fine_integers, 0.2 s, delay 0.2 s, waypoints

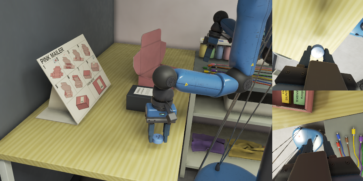R 338 -234 141, 14 17 -97, 32 -94 -12, 34. L 244 478 70, 2 1 -100, -80 -61 -3, 40. Base. Camera -101 1185 617, 48 -77 -43, -84 -54 3
33848,-23359,14062,-29472,-4758,-2566,3376,24385,47828,6967,-27947,13842,-193,3960,0,0,0

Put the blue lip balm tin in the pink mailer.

33925,-23473,14078,-29509,-4760,-2534,3376,28571,43995,7778,-27291,14721,-689,3645,40,12,2
